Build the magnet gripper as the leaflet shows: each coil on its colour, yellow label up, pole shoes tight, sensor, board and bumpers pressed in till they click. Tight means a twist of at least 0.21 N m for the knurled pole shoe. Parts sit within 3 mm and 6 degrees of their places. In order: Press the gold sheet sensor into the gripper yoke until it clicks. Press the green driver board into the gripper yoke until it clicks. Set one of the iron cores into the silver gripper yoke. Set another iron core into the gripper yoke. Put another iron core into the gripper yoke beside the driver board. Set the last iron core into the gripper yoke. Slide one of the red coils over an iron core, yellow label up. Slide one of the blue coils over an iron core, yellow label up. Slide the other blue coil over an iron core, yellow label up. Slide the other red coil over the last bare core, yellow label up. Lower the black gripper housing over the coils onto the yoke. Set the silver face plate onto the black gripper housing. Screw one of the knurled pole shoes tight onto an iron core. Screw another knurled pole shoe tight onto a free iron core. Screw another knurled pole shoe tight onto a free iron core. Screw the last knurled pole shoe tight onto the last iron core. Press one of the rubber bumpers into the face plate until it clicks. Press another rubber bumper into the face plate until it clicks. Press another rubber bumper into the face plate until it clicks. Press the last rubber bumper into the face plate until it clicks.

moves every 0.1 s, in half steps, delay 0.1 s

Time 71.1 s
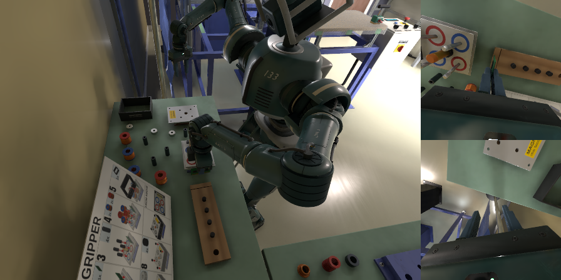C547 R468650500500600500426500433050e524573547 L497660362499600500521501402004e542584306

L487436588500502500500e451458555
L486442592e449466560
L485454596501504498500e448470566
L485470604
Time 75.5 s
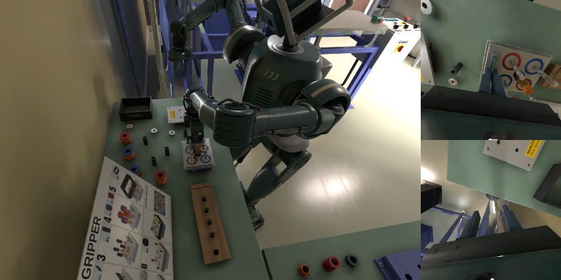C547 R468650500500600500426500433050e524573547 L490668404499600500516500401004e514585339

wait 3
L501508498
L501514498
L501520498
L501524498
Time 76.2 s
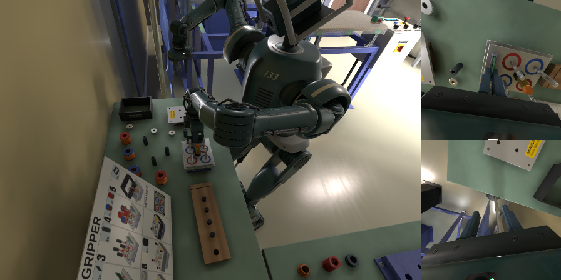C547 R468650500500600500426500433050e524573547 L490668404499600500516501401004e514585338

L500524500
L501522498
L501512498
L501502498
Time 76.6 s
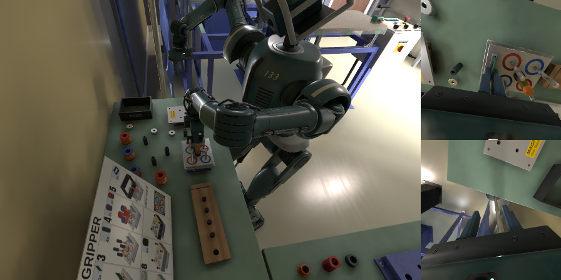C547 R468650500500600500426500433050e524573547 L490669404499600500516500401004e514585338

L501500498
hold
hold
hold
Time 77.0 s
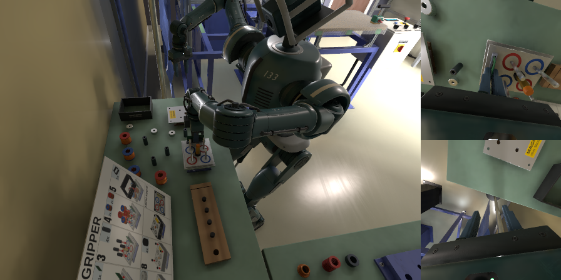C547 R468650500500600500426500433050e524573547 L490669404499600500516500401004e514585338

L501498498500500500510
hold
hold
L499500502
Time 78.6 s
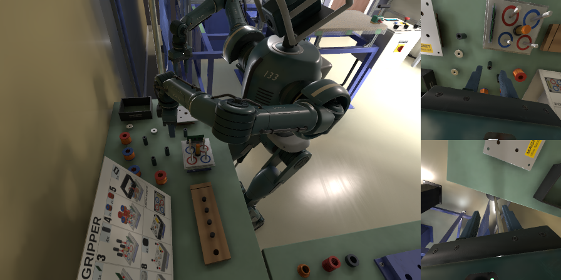C547 R468650500500600500426500433050e524573547 L465654397501600500506500400038e513585341

L475572493499504502500e485538515
L492564498e492530506
L498544499
L500522500
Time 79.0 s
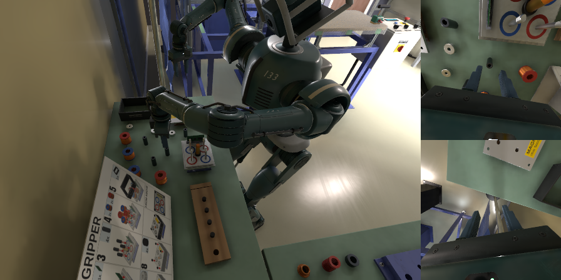C547 R468650500500600500426500433050e524573546 L461666396500600500504500400038e511592343

hold
hold
L500500500
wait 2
L499514502500502500494
L499528504
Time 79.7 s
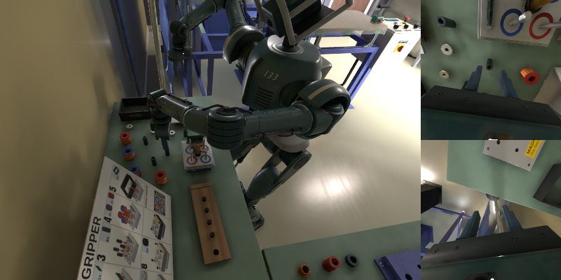C547 R468650500500600500426500433050e524573547 L461667396500600500504500400038e510593343

L498544506
L497552503
L498548501
L500536500
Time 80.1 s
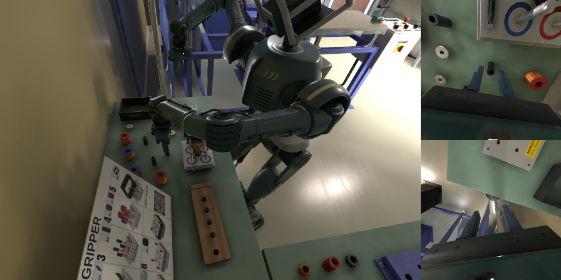C547 R468650500500600500426500433050e524573547 L461675397500600500503500400032e509597345

L502520501
L500506500
hold
L500500500500500500468
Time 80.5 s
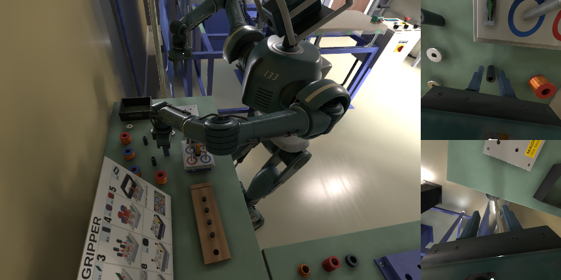C547 R468650500500600500426500433050e524573547 L461680396500600500503500400032e509600345

hold
hold
hold
hold
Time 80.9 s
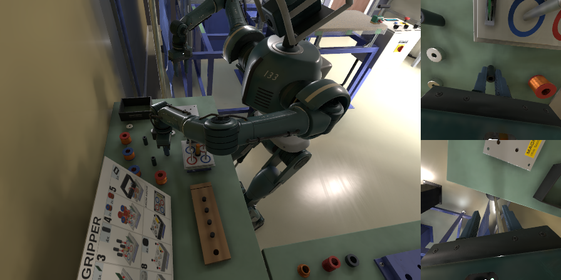C547 R468650500500600500426500433050e524573547 L461680397500600500503500400017e509600345

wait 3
L500484500
L502466499e504472495
L511440497
L524424496
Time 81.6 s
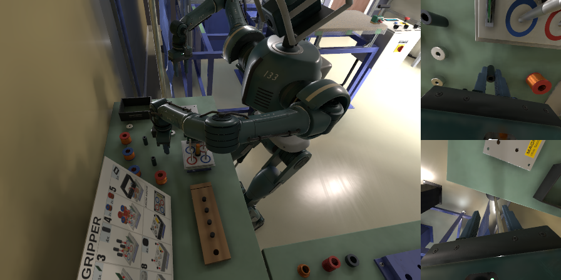C547 R468650500500600500426500433050e524573547 L461675396500600500503500400017e509598345

L541414493
L557414489
L568416488e535436458
L570422489
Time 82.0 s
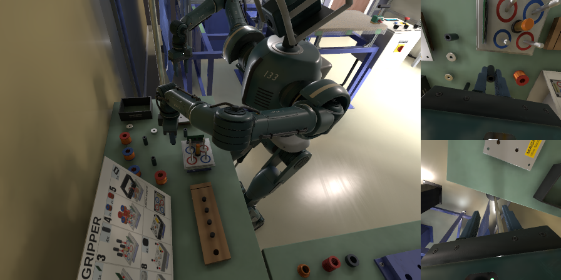C547 R468650500500600500426500433050e524573547 L471658395499600500503500400017e514587338

L570428487
L566446488
L543480494
L519514499
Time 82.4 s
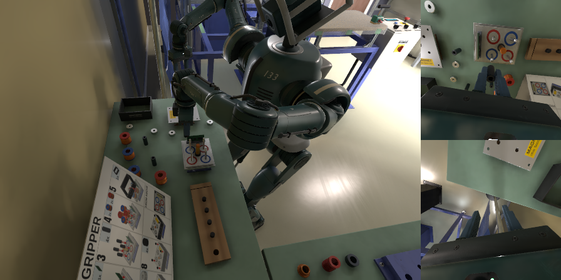C547 R468650500500600500426500433050e524573547 L485645392499600500503500400017e522576330

L504522499
L500510500
hold
hold
hold
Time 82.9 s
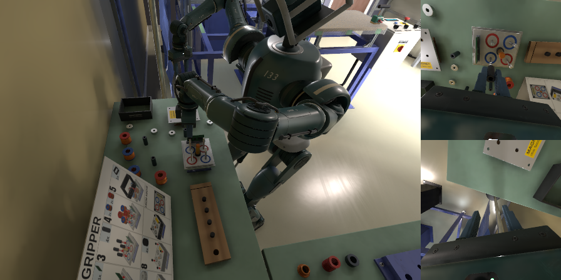C547 R468650500500600500426500433050e524573547 L486648392500600500503500400017e522577329

L500502500
L500506500
L499508502500498500500
L499510502
L500510500
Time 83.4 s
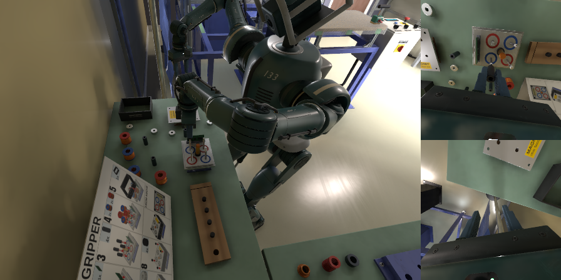C547 R468650500500600500426500433050e524573547 L486649393500600500504500400017e522578329

L500510500
L500508500
L500508500
L502510501
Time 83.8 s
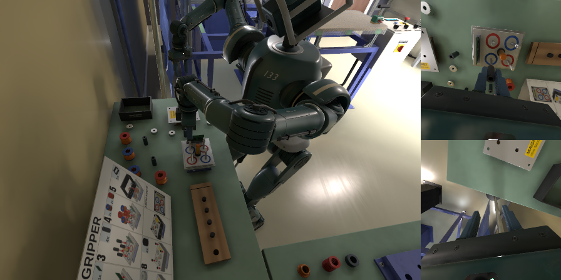C547 R468650500500600500426500433050e524573547 L486651393500600500504500400017e521579329

L500512500
L500508500
hold
hold
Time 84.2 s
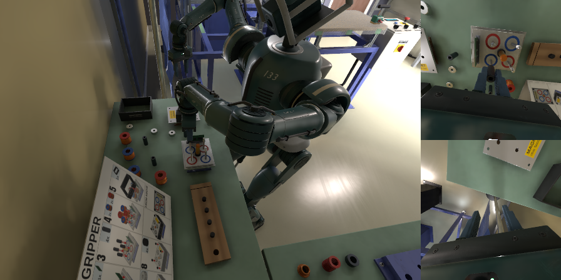C547 R468650500500600500426500433050e524573547 L486653393500600500504500400017e521580329

L500514500e497502503
L500530500e495510503
L500546500e491520504
L500552500e488528505
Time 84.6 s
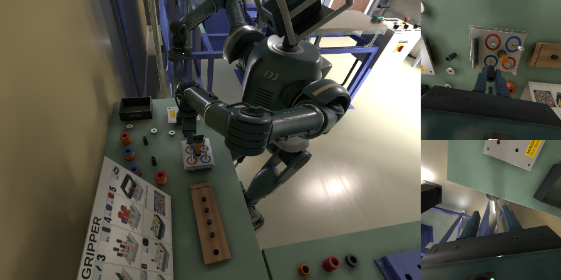C547 R468650500500600500426500433050e524573547 L486658392500600500504500400017e520582330

L500550500e491524504
L500540500e493520502
L500522500e498508499
hold
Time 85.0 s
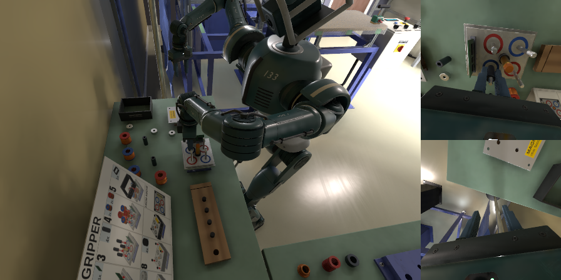C547 R468650500500600500426500433050e524573547 L486666392500600500504500400017e518586330

hold
hold
L500500500501500498512
hold
hold
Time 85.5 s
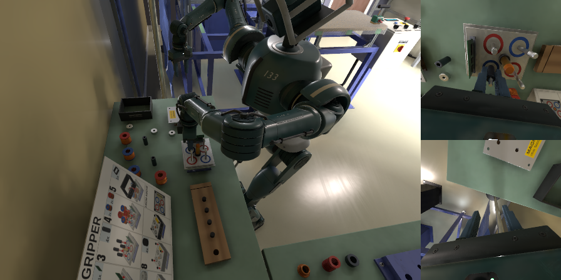C547 R468650500500600500426500433050e524573547 L486667392500600500504500400021e518586330

hold
L500498500
L500482500
L498462499
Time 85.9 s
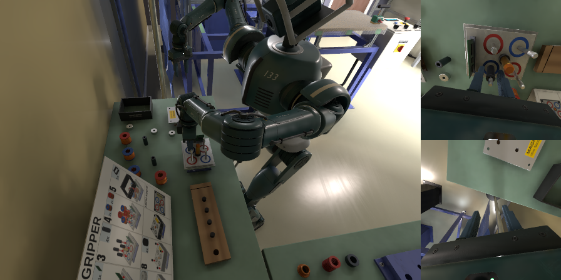C547 R468650500500600500426500433050e524573547 L486666392501600500504500400029e518586330

L483440495
L462430489499500502509
L431454480
L406492473500502500500e481514524
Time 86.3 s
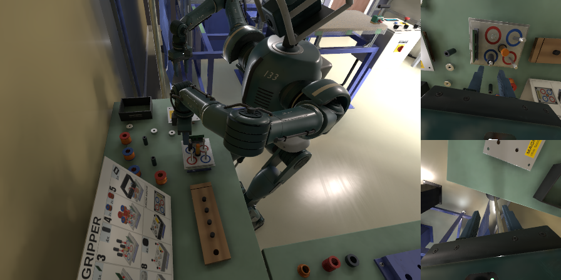C547 R468650500500600500426500433050e524573547 L480654391500600500504500400036e520582330

L392518469e472530533
L390528469e468538541
L404542472e469546541
L419552477e471546544
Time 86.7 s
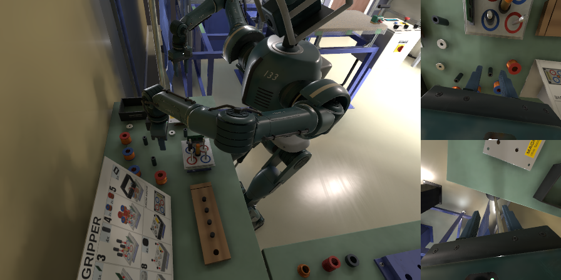C547 R468650500500600500426500433050e524573547 L457658384501600501503501400038e513589338

L452554486e482542528
L481546494e490530514
L498528499
hold
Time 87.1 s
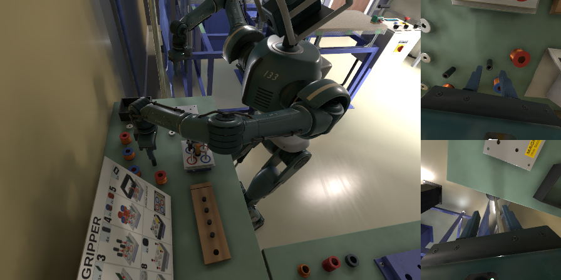C547 R468650500500600500426500433050e524573547 L450667382501600500503500400038e511595342

hold
hold
hold
L497512503500500500494
L495526505
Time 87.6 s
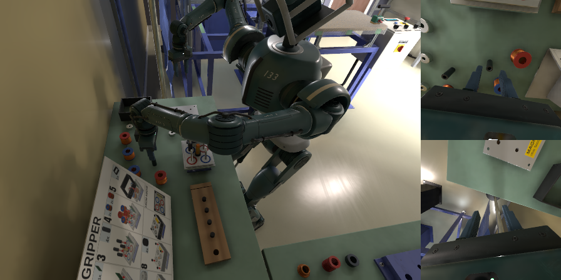C547 R468650500500600500426500433050e524573547 L450667383500600500503500400038e511595342

L495544505498500499500
L495550503
L497548503
L498534499
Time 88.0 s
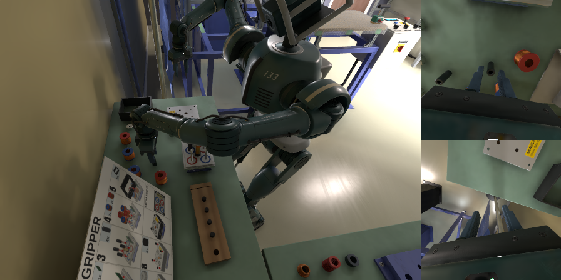C547 R468650500500600500426500433050e524573547 L449676384500600500503500400032e509602345

L500520500
hold
L500500500
L500498500500500500468
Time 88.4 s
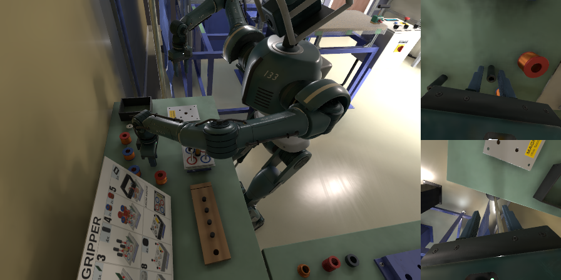C547 R468650500500600500426500433050e524573547 L449680383500600500503500400032e509604345

hold
L500500500
hold
hold
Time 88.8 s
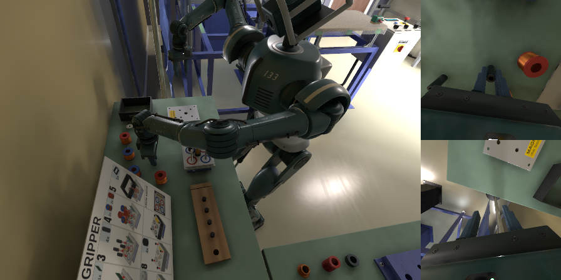C547 R468650500500600500426500433050e524573547 L449680383500600500503500400017e509604345

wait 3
L500486500
L502468499
L515442498e508460479
L532428497e516444467
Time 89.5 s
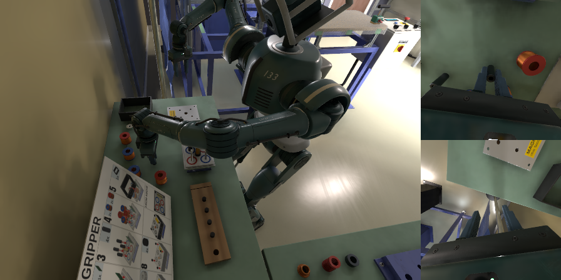C547 R468650500500600500426500433050e524573547 L449677383500600500503500400017e509602344

L554422495e526436453
L571428491e534438445
L582432490
L584436491
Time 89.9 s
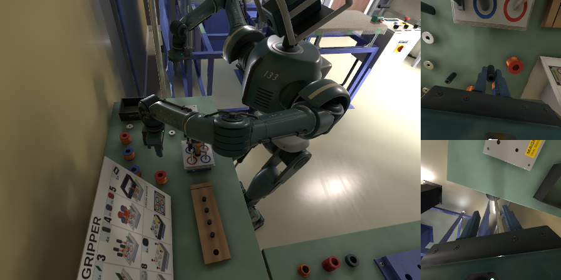C547 R468650500500600500426500433050e524573547 L462660382500600499503499400017e517587332

L586436489
L586440489
L584448491e546460461
L576464490501498498500e543468467
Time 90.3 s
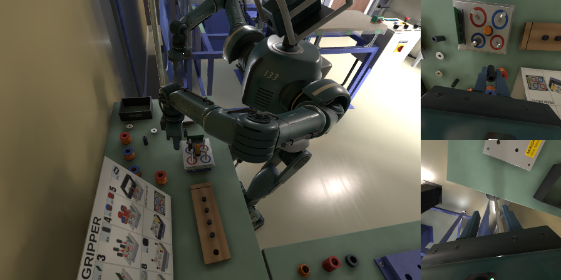C547 R468650500500600500426500433050e524573547 L479648380500600499503499400017e527578322

L549492495
L521518498
L504522501
hold
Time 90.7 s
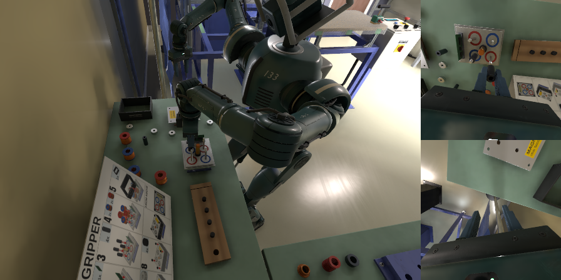C547 R468650500500600500426500433050e524573547 L488647379500600500504500400017e530577319

hold
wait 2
L500502500
L500508500500502500500
L500512500
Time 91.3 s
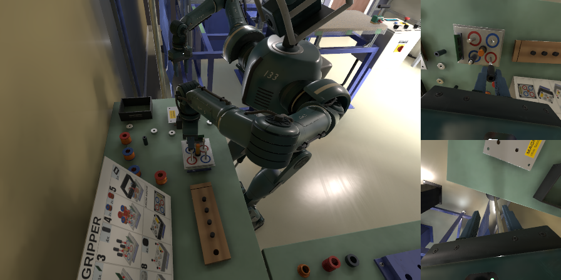C547 R468650500500600500426500433050e524573547 L488648379500600500504500400017e529577320

L500512500
L499510502
L499510502
L500510500
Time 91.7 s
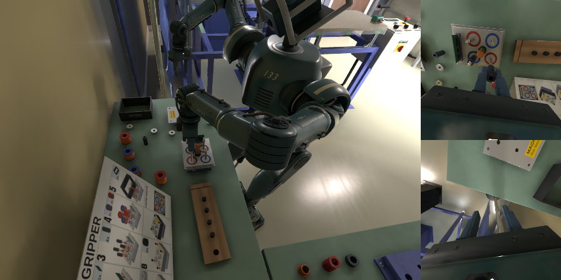C547 R468650500500600500426500433050e524573547 L488650379501600500503500400017e529578320

L500512500
L500510500
hold
hold
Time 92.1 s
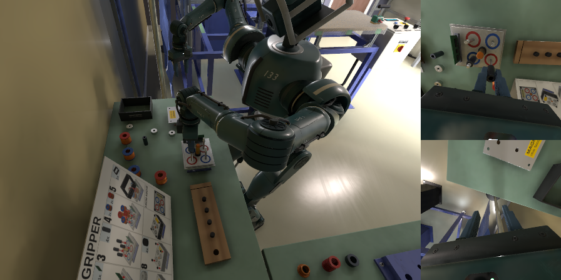C547 R468650500500600500426500433050e524573547 L488653379501600500503500400017e528580320

L500514500
L500530500
L500546500
L500554500
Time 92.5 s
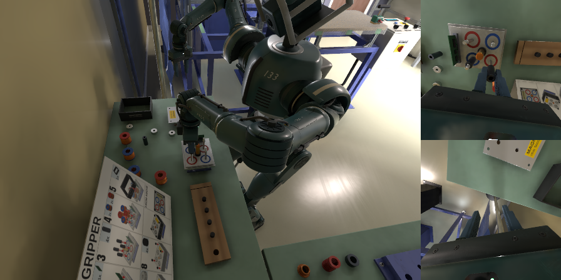C547 R468650500500600500426500433050e524573547 L488655379501600500503500400017e528581320

L500550500e491520504
L500538500e493512504
L500520500
L500508500
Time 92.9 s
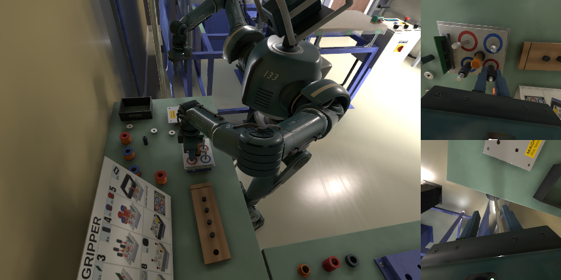C547 R468650500500600500426500433050e524573547 L488666379501600500503500400017e526586320

hold
hold
L500498500500500500512
hold
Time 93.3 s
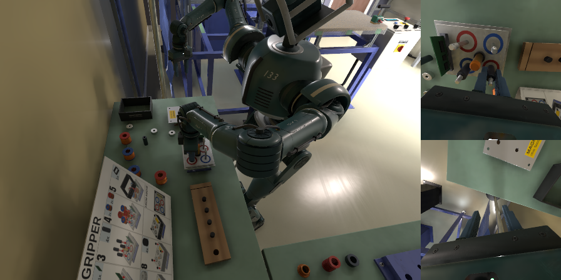C547 R468650500500600500426500433050e524573547 L488667379500600500503500400017e525586320

hold
hold
L500498500
L500484500
L500466500500498500500
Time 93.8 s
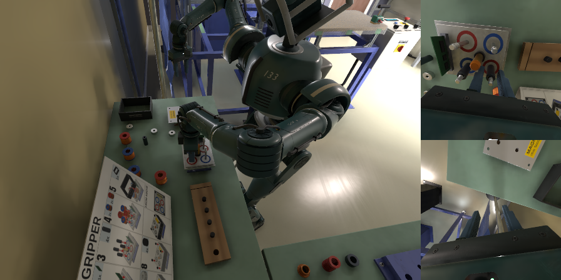C547 R468650500500600500426500433050e524573547 L488666379500600500503500400029e526586320

L500440500501490498500
L500422506500478494509
L496418530501468490500e495458526
L491432560504462487500e476464547
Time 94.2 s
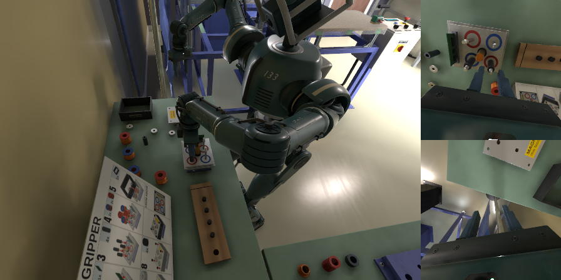C547 R468650500500600500426500433050e524573547 L488655380502600500511500401033e527581320

L486464585504458487500
L482498599504458487500
L480524605505458489500
L481534603507458490500e454524574
